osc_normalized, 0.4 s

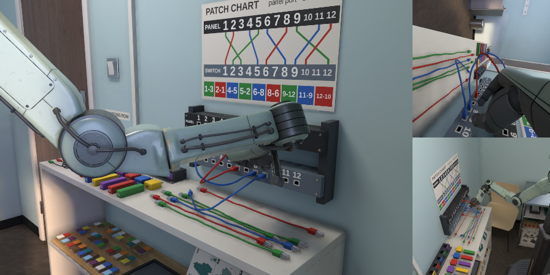R 416 578 160, 2 84 -55, -100 2 0, 9, tips 19 36 149, 21 76 150, 8 53 89, -13 48 80. Base. Camera 698 -254 411, -45 87 -20, 89 45 0

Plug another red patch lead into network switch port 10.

[0.244, -0.056, -0.248, 0.024, 0.030, -0.356, 0.85, 0.000, 0.000, 0.000, 0.000, 0.000, 0.000, 0.000, 0.000, 0.000, 0.000, 0.000, 0.000, 0.000, 0.000, 0.000]
